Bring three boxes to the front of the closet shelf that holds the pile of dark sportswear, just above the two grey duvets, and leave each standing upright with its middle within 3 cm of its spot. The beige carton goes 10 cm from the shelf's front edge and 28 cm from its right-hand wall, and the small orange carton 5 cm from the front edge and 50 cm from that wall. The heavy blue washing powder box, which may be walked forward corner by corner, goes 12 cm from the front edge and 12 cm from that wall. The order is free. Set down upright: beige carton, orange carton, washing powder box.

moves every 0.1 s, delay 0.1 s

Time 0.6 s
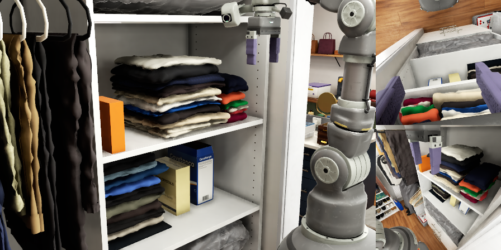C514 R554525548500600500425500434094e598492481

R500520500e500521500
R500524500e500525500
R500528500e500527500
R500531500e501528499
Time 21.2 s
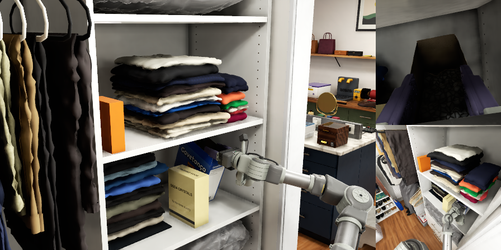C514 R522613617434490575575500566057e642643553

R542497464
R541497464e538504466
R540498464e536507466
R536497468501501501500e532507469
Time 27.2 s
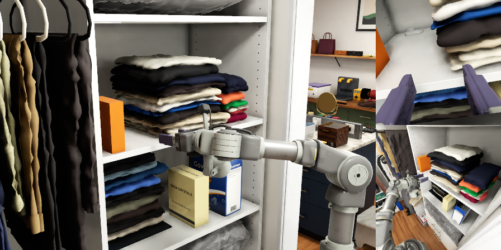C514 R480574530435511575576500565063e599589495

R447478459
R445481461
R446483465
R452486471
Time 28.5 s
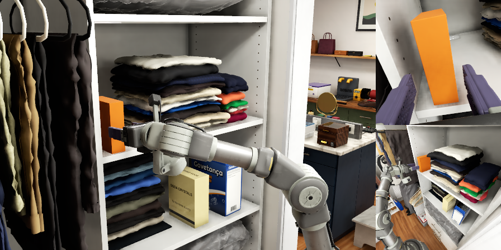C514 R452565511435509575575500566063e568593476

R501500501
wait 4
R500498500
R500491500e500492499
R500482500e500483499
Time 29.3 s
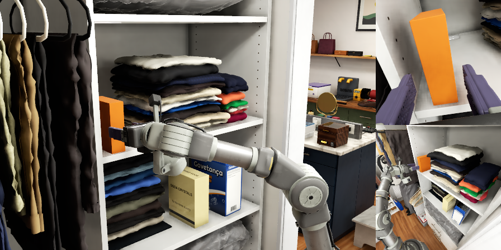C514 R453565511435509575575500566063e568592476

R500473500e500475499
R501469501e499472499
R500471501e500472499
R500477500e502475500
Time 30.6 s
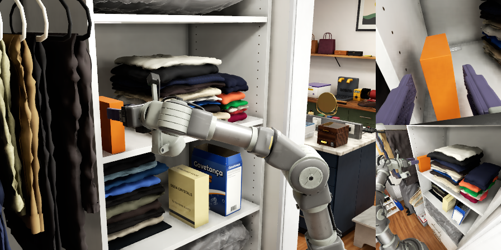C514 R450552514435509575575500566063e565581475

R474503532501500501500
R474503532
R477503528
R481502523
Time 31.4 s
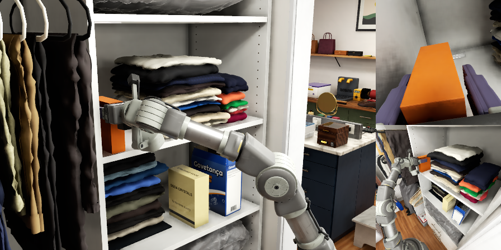C514 R437554529435508575575500566063e551586478

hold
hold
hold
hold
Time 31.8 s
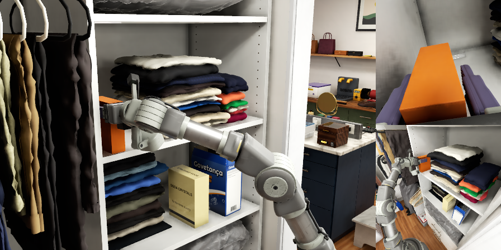C514 R437554529435508575575500566048e551587478

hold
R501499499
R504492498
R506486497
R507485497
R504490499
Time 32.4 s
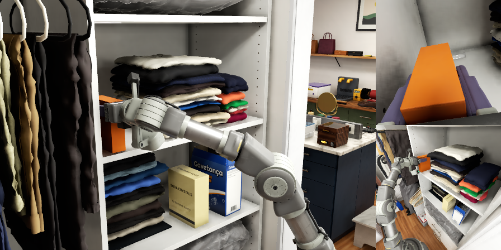C514 R438552528435508575575500566049e551587479

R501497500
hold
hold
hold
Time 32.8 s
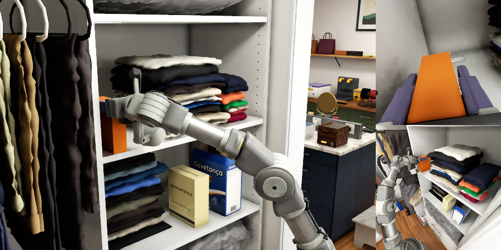C514 R439550528435508575575500566051e551587479

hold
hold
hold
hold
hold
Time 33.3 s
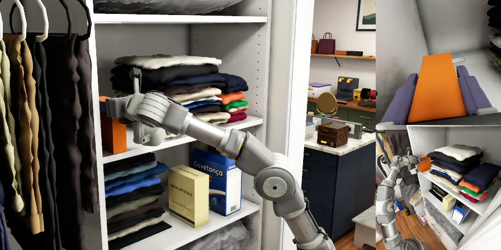C514 R439550528435508575576500566048e551587479

R501508500499500500512
R501515501499500500493
R501516501
R500516500499500498500
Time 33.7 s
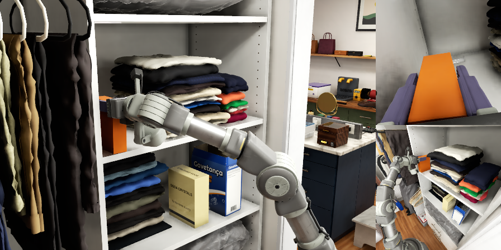C514 R440551529435507575576500565061e553586478

R500505496
R500497493
R502495495
hold
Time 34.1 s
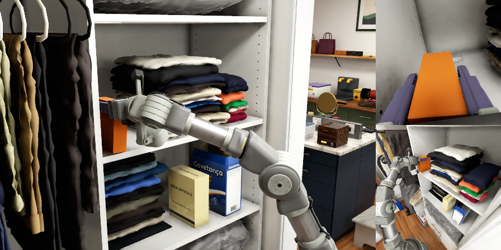C514 R440551529434508575575499566049e553586479

R501498497
hold
hold
hold
R500501500499500500512
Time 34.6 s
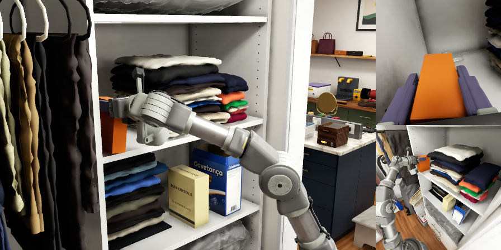C514 R441550528435508575575500566049e553585478

hold
hold
hold
R497502499
R493505497
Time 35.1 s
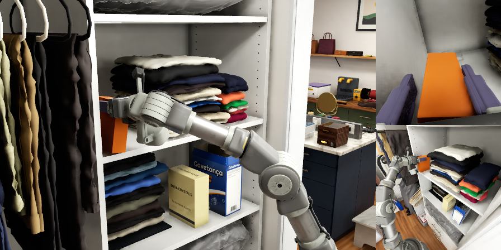C514 R441550528435508575575500566061e553585478

R492509496
R492513497
R494516498
hold
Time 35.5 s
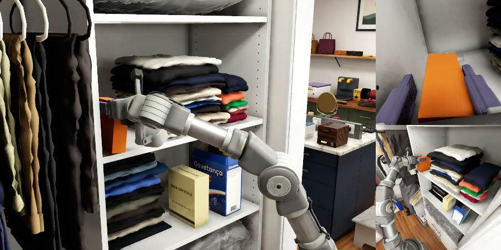C514 R440551527435507576576499565062e552586478

hold
hold
hold
R492508497
R492502497497500501500
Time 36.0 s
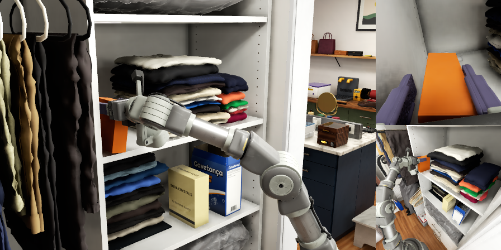C514 R441551528435507575576498565062e553586478

R492497497
R494493499
R497493501
hold
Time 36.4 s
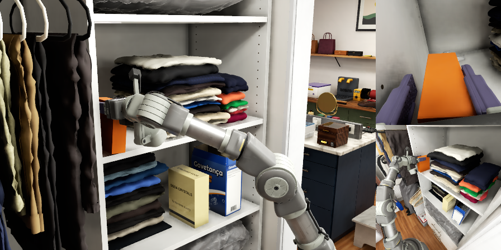C514 R439550526435508575575499566061e550587478

R501496501
hold
hold
hold
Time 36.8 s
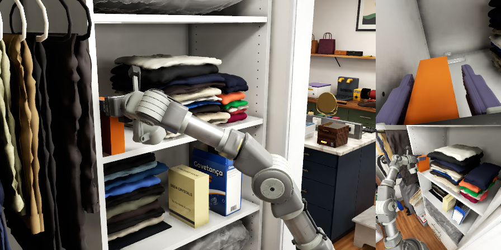C514 R439549527435508575576500565061e549588479

R501500500
hold
R500505500
R500510499
R500515499
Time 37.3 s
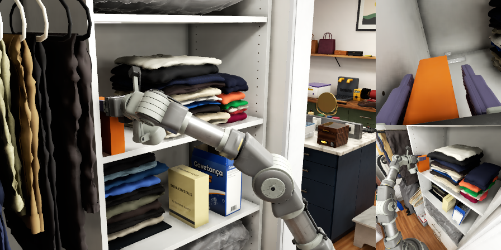C514 R438550527435508575576500566061e550587478

R501515499
R501511499
hold
hold
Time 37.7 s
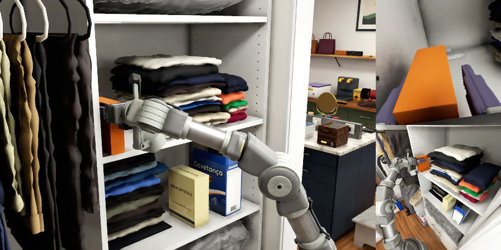C514 R439554527435508575576500566061e553586477

R500501500500500500480
hold
hold
hold
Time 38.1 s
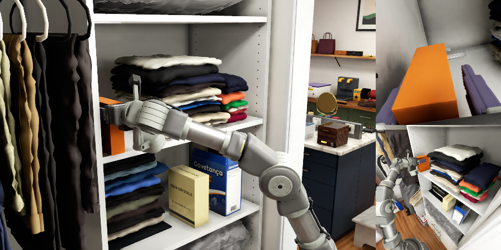C514 R439554527435508575576500565061e553586477

hold
hold
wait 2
R504491500
R507485499
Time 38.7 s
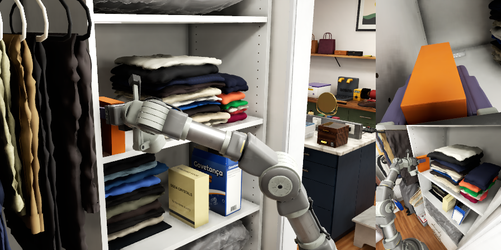C514 R439554527435508575576500565049e553586477

R508484499
hold
R502495500
hold
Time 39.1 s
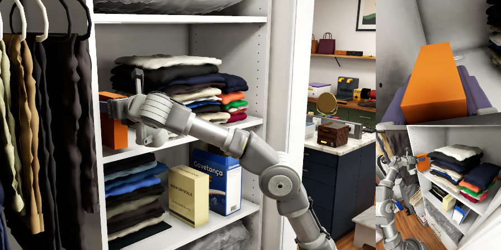C514 R440550526435508575576500566049e553586478

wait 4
R501499499
hold
hold
hold
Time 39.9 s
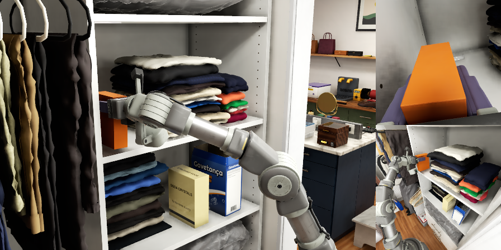C514 R440550526435508575576500566049e553586478

R501499500
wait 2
R511498492500499500500
R523498483500497500500
R539497470500496500500
R550497462500494500500
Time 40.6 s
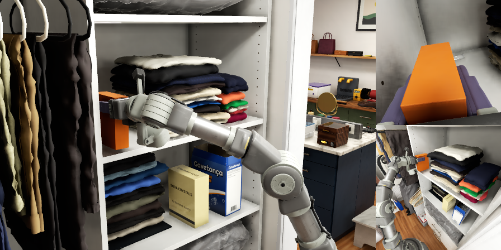C514 R444550523434508574575500567049e561582477

R554501459500493500500
R555507461500492500500
R550522472499490500500
R542538483499486500500
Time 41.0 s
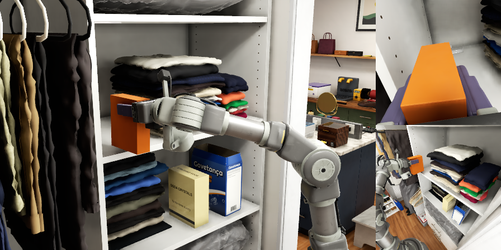C514 R461551511428507569569500572049e584577484

R530554498500484499500e561501543
R521563508500483499500e553505540
R515567513500484499500e545507535
R513568515499484499500e539509529
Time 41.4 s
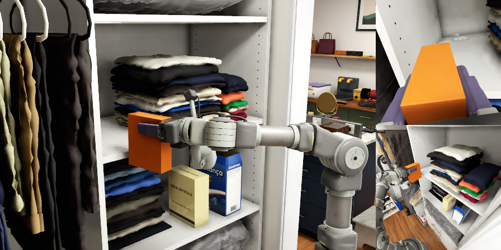C514 R471567509417507555556500583048e603577497

R513568515499484499504e535509526
R514568515499484499500e531510525
R513568516500484499500e525511529
R511568516500484499500e519514537
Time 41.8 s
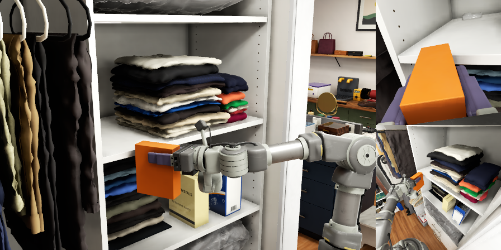C514 R475589515408507540540501592048e613580506

R508567518500483499500e511519552
R504566521500483499500e504528569
R498564525500483499500e495543590
R491562529500483499500e488562604
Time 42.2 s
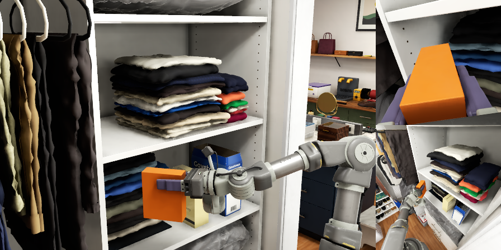C514 R478611521403507522522500598048e615589526

R483560533500484499500e481579607
R478557535500484499500e479590597
R476551533500486499500e479589577
R476543531500487499500e481579557
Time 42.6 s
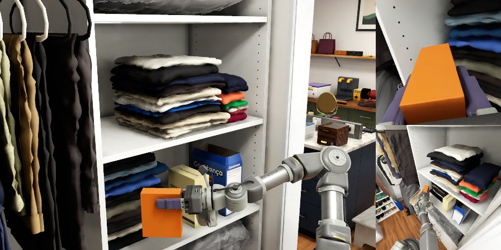C514 R472630531400507503503500600048e609616559

R477533527500491499500e482562538
R479525523500494500500e483546525
R484520516500497500500e487535517
R491516509e491526511
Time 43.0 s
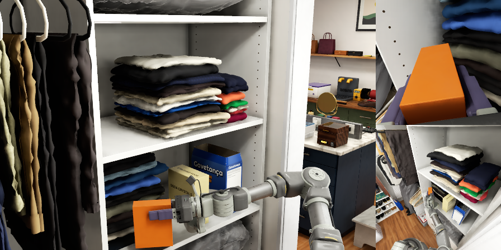C514 R465642539401508492492500600048e603634570

R497510504
hold
hold
hold
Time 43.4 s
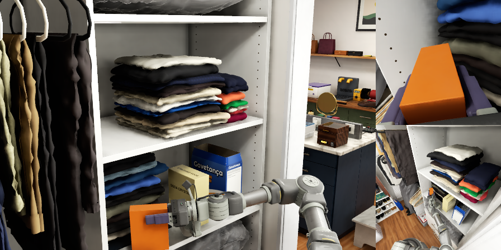C514 R463645541401507491491500600048e602639572

hold
R500500500500500499522
hold
hold
hold
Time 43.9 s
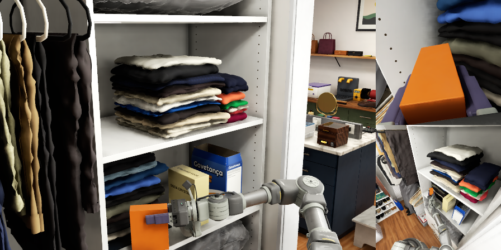C514 R463645541401508491491500600060e602638572

hold
hold
R506498500
R517495501e518502499
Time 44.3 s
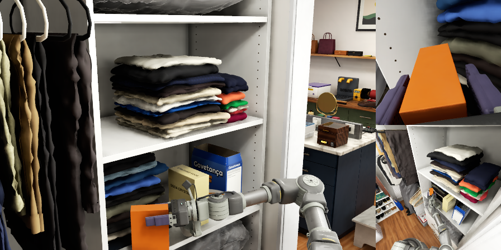C514 R463645541401508491491500600070e602638571

R532491502
R545487503
R553484500500500500516
R555483496
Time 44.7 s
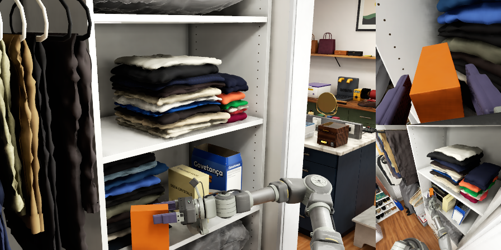C514 R473642542401508492492500600070e615636568

R551484493500500500524
R542487492
R529491494
R515495496
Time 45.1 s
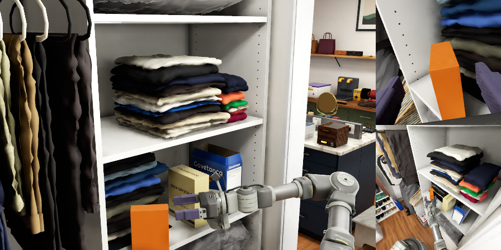C514 R489637540401508492492500600094e632631560

hold
hold
hold
hold
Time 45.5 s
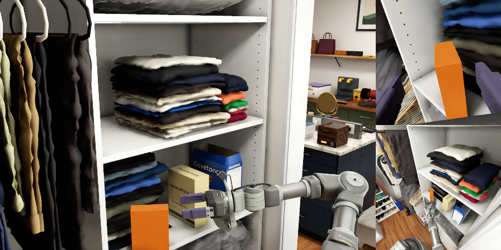C514 R492637539401508492492500600094e633630559

hold
hold
hold
hold
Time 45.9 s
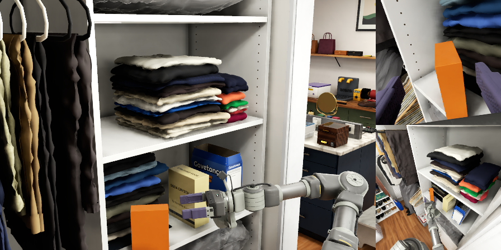C514 R492637539401508492492500600094e633630559

hold
hold
hold
hold
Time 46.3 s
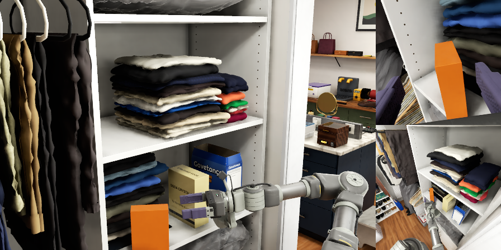C514 R492637539401508492492500600094e633630559

done
